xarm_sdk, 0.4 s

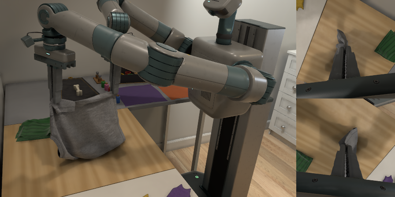R 504 -50 988, 6 0 -100, -35 94 -2, 4. L 733 56 1029, 6 0 -100, 58 -81 3, 4. Base. Camera 804 915 1423, -38 -82 -42, -92 40 6
right.set_servo_cartesian([503.9, -50.5, 987.7, -179.1, 3.1, -159.4])
right.set_gripper_position(28)
left.set_servo_cartesian([733.3, 55.6, 1029.1, 178.0, -3.1, 35.7])
left.set_gripper_position(28)
base.move(0.0, 0.0, 0.0)

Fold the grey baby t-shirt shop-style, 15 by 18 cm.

right.set_servo_cartesian([531.4, -86.4, 1047.7, -176.7, 4.3, -141.4])
right.set_gripper_position(17)
left.set_servo_cartesian([723.8, 86.1, 1085.4, 175.3, -3.6, 52.8])
left.set_gripper_position(0)
